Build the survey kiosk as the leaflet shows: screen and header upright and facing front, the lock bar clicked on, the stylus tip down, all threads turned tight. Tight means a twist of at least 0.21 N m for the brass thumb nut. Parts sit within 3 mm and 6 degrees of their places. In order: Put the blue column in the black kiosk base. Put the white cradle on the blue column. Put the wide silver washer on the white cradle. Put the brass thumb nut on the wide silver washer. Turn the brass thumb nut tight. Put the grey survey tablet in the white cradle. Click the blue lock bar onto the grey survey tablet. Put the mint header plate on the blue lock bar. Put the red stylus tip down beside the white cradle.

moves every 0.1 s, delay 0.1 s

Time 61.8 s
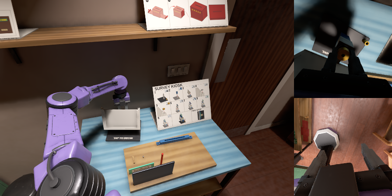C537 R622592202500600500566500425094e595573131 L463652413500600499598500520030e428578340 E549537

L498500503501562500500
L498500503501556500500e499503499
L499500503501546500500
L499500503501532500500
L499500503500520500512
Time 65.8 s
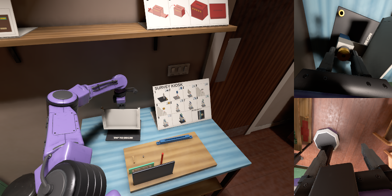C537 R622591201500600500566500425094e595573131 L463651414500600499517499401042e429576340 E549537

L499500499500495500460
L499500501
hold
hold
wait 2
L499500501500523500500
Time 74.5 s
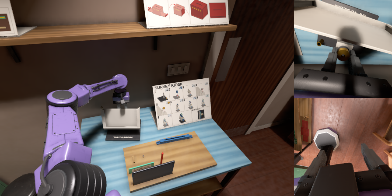C537 R622590201500600500566500425094e595572131 L463651414500600500400500501031e428576340 E549537

L499500500500565499500
L498500500500565499500
L498500500500564500500
L498500500500564500500
L497500500500565500500
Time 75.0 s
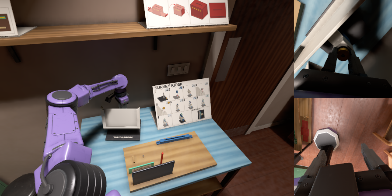C537 R622590201500600500566500425094e595572131 L463651414500600500450500587031e428577340 E549537

L497500500500565500500
L497500500500565500500
L497500501500565500500
L497500501500565500500
L497500501500564500500
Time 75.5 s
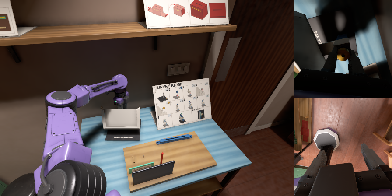C537 R622590201500600500566500425094e595572131 L463651414500600500550500587031e428577339 E549537

L497500502500564500500
L497500502500565500500
L497500502500565500500
L498500502500565500500
L498500502500563500500
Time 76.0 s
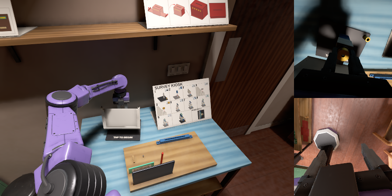C537 R622590202500600500566500425094e595572131 L463651413500600500600500501031e428577340 E549537

L498500502500556500500
L498500502500547500500
L499500502500533500500
L499500502500520500511
L499500502500509500500
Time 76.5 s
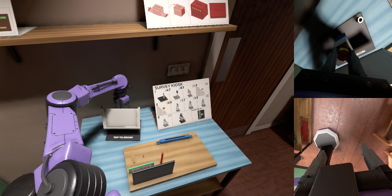C537 R622590202500600500566500425094e595572131 L463651414500600500573500432031e428577340 E549537

hold
L500500500500501500500
L500499499500496500500
Re500499500 L500499499500477500500e498504499
L500500500500455500500
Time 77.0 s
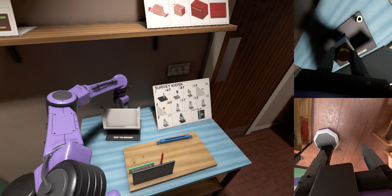C537 R622590201500600500566500425094e595572131 L463651414500600500572500431042e429577340 E549537

L499501500500441500500
L500500501500436500500
L500500500500435500500
L500499500500435501500
L500500499500436501500
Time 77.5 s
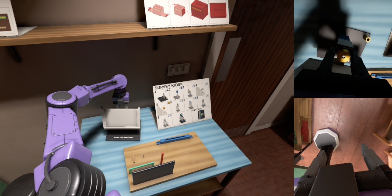C537 R622590201500600500566500425094e595572131 L463651414501600500598499518042e428578339 E549537

L500500500500436500500
L500500500500436500500
L500500500500435500500
L500499500500435500500
L500500499500435500500
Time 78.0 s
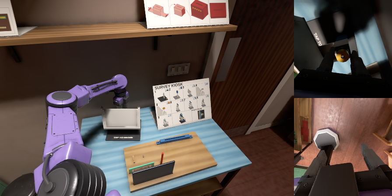C537 R622590201500600500566500425094e595572131 L463651414500600500535500594042e428577339 E549537

L500500500500436500500
L500500500500436500500
L500499500500435500500
L500500500499435500500
L500500500499435500500
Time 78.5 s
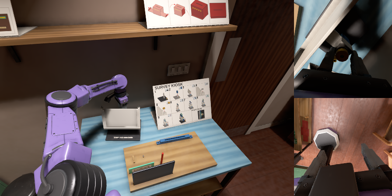C537 R622590201500600500566500425094e595572131 L462651414500600500437500578042e428577339 E549537

Re500499500 L500500500500436500500e500502500
L500500500500436500500
L500500499500435500500
L500499500500435500500
L500499500500435500500
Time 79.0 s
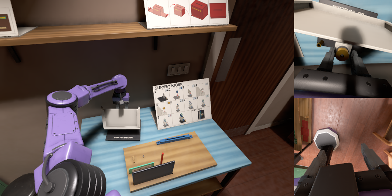C537 R622591201500600500566500425094e595572131 L463651414500600500401500485042e429577339 E549537

L500500500500436500500
L500500500500436500500
L500500500500435500500
L500500500500436500500
L500500500500443500500
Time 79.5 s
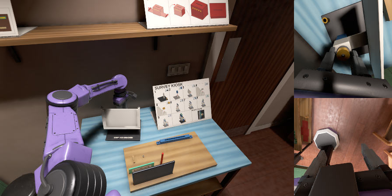C537 R622591201500600500566500425094e595572131 L462651414500600500463500407042e429576340 E549537

L500500499500453500500
L500500500500468500500
L500500500500480500460
L500500500500490500460
L500499500500495500466
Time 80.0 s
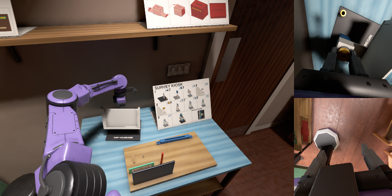C537 R622591201500600500566500425094e595572131 L463651414500600500521499402031e429576340 E549537

hold
hold
hold
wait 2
L500499501500522500500
L500500501501544500500
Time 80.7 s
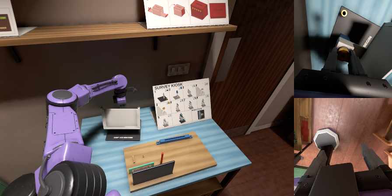C537 R622591201500600500566500425094e595572131 L463651414500600500523499403030e429576340 E549537

L500500501501558500500
L500500501501561500500
L499500501500561500500
L499500500500561500500
L499500500500561500500
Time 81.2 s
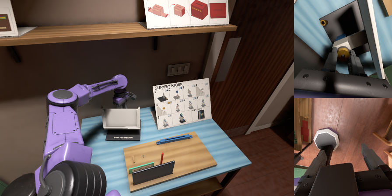C537 R622591201500600500566500425094e595572131 L463652414500600500437500422030e429576340 E549537

L499500500500561500500
L499500500500561500500
L499500500500562499500
L499500500500562499500
L499500500500561499500
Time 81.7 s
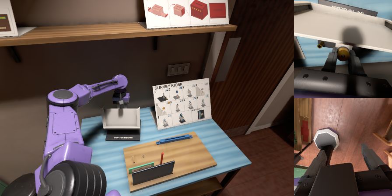C537 R622591201500600500566500425094e595572131 L463652414500600500400500510030e429576340 E549537

L498499500500561500500
L498499500500561499500
L498499500500561499500
L498499500500561500500
L497500500500561500500
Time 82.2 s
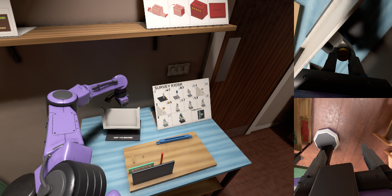C537 R622591201500600500566500425094e595572131 L463652414500600500453500588030e428576340 E549537

L497500500500561500500
L497500501500561500500
L497500501500561500500
L497500501500561500500
L498500501500561500500
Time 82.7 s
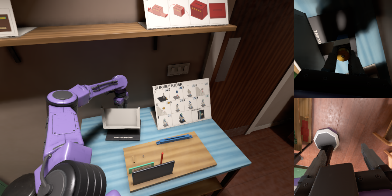C537 R622591202500600500566500425094e595572131 L463652414500600500547500588030e428576340 E549537

L498500501500561500500
L498500501500561500500
L498500501500562500500
L498500501501561500500
L498500501501554500500e497504499
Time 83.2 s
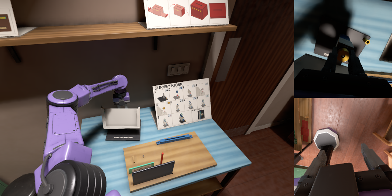C537 R622591201500600500566500425094e595572131 L463652414500600499599500511030e429577340 E549537

L498500501500545500500
L498500501500532500500
L498500501500520500500
L498499501500510500500
hold
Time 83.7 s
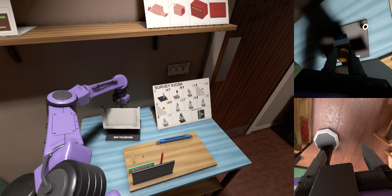C537 R622590201500600500566500425094e595572131 L463651414500600500590500457030e428577340 E549537

hold
hold
L498499501500501500512
hold
L500500500
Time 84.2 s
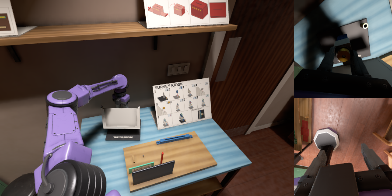C537 R622590201500600500566500425094e596572131 L462651414500600500589500455042e429577340 E549537

hold
L501496499
L500489500
L501476499501498499500
L502462498502494499500
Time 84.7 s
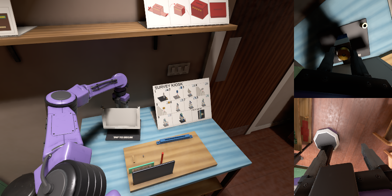C537 R622590201500600500566500425094e596572131 L462649414500600500589500455042e428577339 E549537

L506454495504489498497
L509457491506484498500
L512464487507481498500e483508489
L515472485508479498500e485507489
L517478482508479499497e486505490
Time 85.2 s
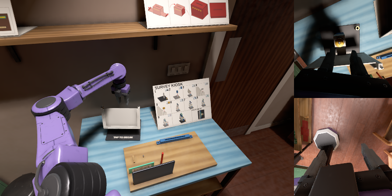C537 R622591201500600500566500425094e596572131 L466631410503600509597500475039e421580335 E549537

L519484479508479499500
L520488477508479500500
L521491477508479500500
L521494476508479500496
L520497476508479501500
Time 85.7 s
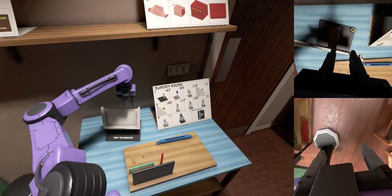C537 R622591201500600500566500425094e595572131 L475624400498597523600500508032e416583330 E549537

L520499475508479502500
L520501475508479503500
L520502475508479503497
L520502475508479503500
L519503475508479504500
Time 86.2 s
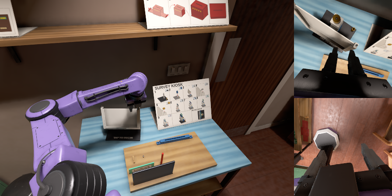C537 R622591201500600500566500425094e595572131 L485624389485593533591500541029e418581332 E549537

L519504474507479504500
L519505474507479505500
L519505474506478505500
L519505474506478506500
L518505473506478506500
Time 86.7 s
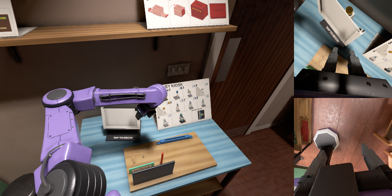C537 R622591201500600500566500425094e595572130 L494626377466587536572500569029e428575339 E549537

L518506473505479507500
L518506472505479507500e546480513
L518506472504479507500e548480510
L518506472504479507500
L518507472503478508500
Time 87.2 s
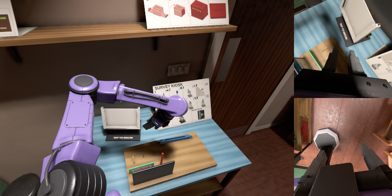C537 R622591201500600500566500425094e595572130 L502629364446579528545500589029e448566346 E549537

L518507471503478508500
L518507470502479508500
L518507470502479508500
L518508470501479508500e545494492
L518508470500479508500e542499491
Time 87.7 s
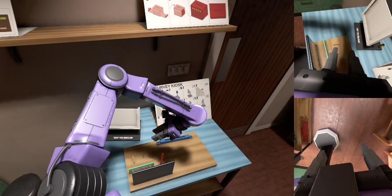C537 R622591201500600500566500425094e595572131 L510633351429570509512500599029e472556346 E549537

L518509469499479508500e540502490
L518510467499479508500e538503489
L516514464499481507500e533507490
L512520460499484506500e527513493
L504522465499489504500
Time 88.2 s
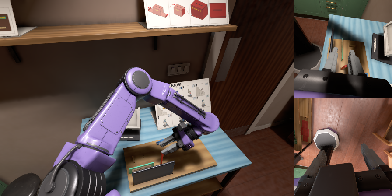C537 R622590201500600500566500425094e595572131 L519637335421560484480500598029e491556341 E549537

L494519478499494502500
L490512490
hold
hold
hold
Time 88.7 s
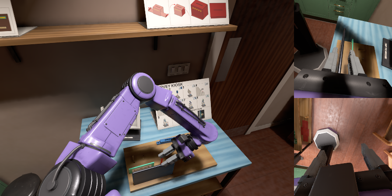C537 R622590201500600500566500425094e596572131 L517644327421557477473500596029e495561341 E549537

hold
L500500500
L499501500
L495504499
L491508497
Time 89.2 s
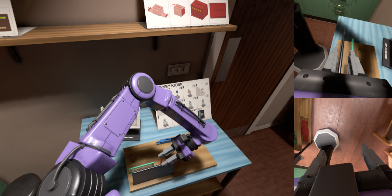C537 R622591201500600500566500425094e595572131 L517644327421557477473500596029e494561341 E549537

L487511496
L485512495
L485512496
L486510496
L487509496e491507505
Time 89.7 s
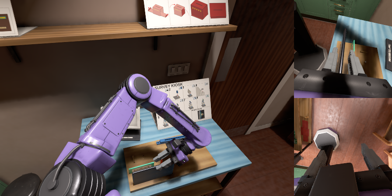C537 R622591201500600500566500425094e595572131 L511649325421557477473500596029e491563343 E549537

L489508497e491507505
L493505498
hold
hold
L500500500500500500471
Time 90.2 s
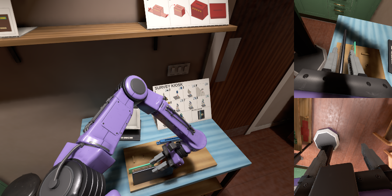C537 R622591201500600500566500425094e595572130 L507652324421557477473500596029e488565344 E549537

hold
hold
hold
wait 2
L499494500
L499487500
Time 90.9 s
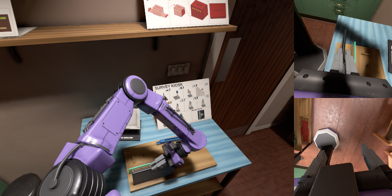C537 R622591201500600500566500425094e595572131 L507652324421557477473500596008e488565344 E549537

L500478500500499500500
L500470499500497500500
L500461499501493500500e487474496
L500455498501488501500e481472496
L500456498502483501500
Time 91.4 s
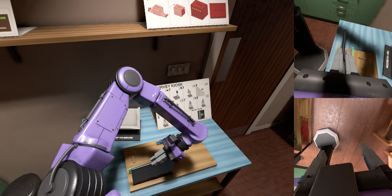C537 R622591201500600500566500425094e595572131 L507639324423558473467500594008e484557344 E549537

L498461498502480501500
L498465499502479501500
L497467499502478501500
L496468500502478501500e473483494
L494469501502478502500e470485494
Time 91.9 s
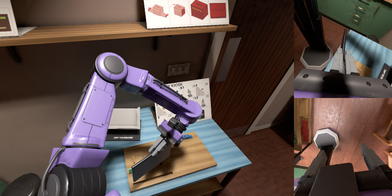C537 R622591201500600500566500425094e595572130 L506622323435558452439497579008e473545341 E549537

L493470504501478502500
L491472506501478502500
L488475509501478502500
L486478511501479502500
L484483515501479502500e466498493
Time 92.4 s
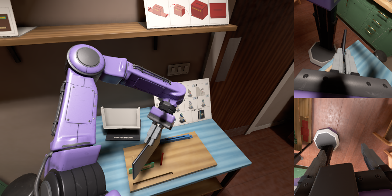C537 R622591201500600500566500425094e595572130 L502609326454558433415493552008e459539337 E549537

L483488518501479502500
L483494521501478502500
L484498523501478502500
L486500525501479503500
L488501526500479503500e484506497
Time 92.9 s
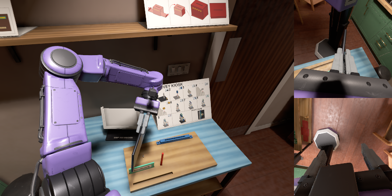C537 R622591201500600500566500425094e595572130 L494606335479558422402490519008e444539334 E549537

L489502526500479503500e485507498
L490502527500478502500e488506499
L491501528500479502500e497497497
L491500529500479502500e507489496
L492499529500479503500e515485496
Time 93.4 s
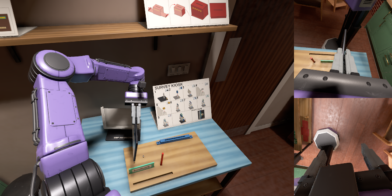C537 R622590201500600500566500425094e596572130 L490607347505558418402487485008e438541333 E549537

L493497530500478503500e518485497
L493496530499478503500e520488499
L493495530499478502500e520491501
L492495530499479502500e515495502
L492493530500479502500
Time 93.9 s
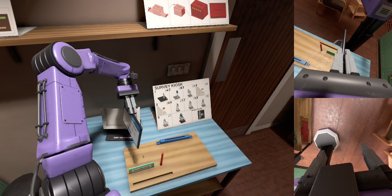C537 R622591201500600500566500425094e595572130 L486606362532557424414484452008e445536332 E549537

L492492530499479503500e500503502
L492491530498478502500e502504503
L491491530498478502500e500504503
L491490530499479501500
L491490529498479501500
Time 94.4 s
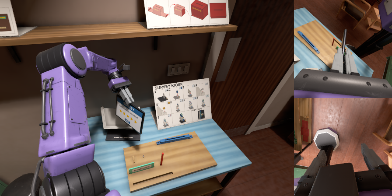C537 R622591201500600500566500425094e595572130 L482602376554557438436480426008e447537333 E549537

L490489529498478501500e496504501
L489489529498478501500e500502501
L489488529498478501500e499501500
L489488528498479501500e495502500
L487488529498478501500e497501500
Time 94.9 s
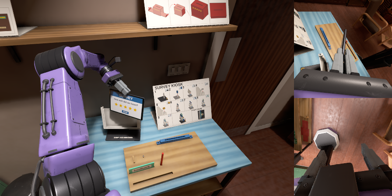C537 R622590201500600500566500425094e595572130 L477597390572556459466477409008e445538334 E549537

L484487530498478500500e499502502
L481486533498479500500e497507504
L478487535498483500500e491518508
L476490533499488500500e487527512
L482499521
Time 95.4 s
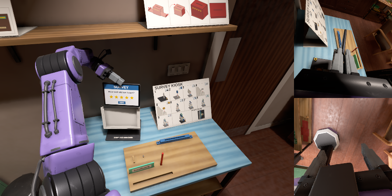C537 R622590201500600500566500425094e595572131 L469592405581556481496474404008e443541335 E549537

L491508507500497499500
L498509498
hold
hold
hold
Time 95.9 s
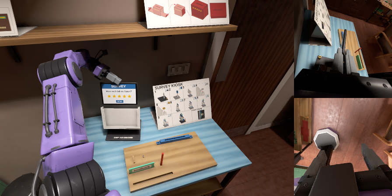C537 R622591201500600500566500425094e595572130 L465594409582555485500474403008e440546337 E549537

L500499500499500500500
hold
hold
L500502497501500500500
L500506496502500500500
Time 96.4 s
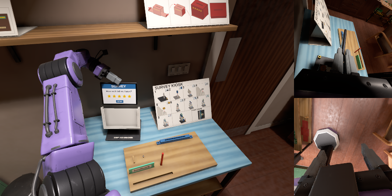C537 R622590201500600500566500425094e595572130 L465594409582555485500473404008e441547337 E549537

L500510495502500500500
L500511496
L500511496
L500511496500500500500
L500509496
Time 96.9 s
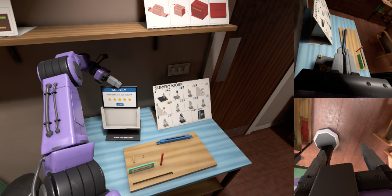C537 R622590201500600500566500425094e595572130 L465599407582556486500476403008e441545337 E549537

L500508496
hold
hold
L499500499
hold
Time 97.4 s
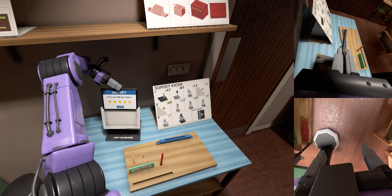C537 R622591201500600500566500425094e595572130 L465602406582556486500476403008e441545337 E549537

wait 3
L500498499
L501497499
hold
L500498499
hold
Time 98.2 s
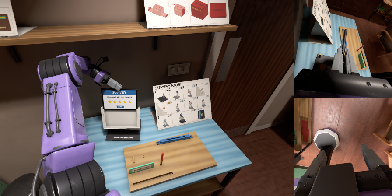C537 R622591201500600500566500425094e595572130 L465602406582556486500476403008e441545337 E549537

hold
L500504498
L500510496
L500519494
L500525492e504504504
L500529491
L500530491
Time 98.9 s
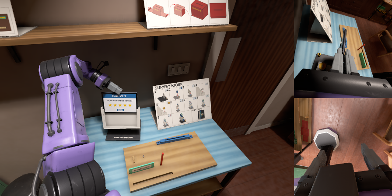C537 R622591201500600500566500425094e595572130 L465609405582556486500476403008e442546337 E549537

L499530491
L499530491
L500529491
L500527492
L500521494
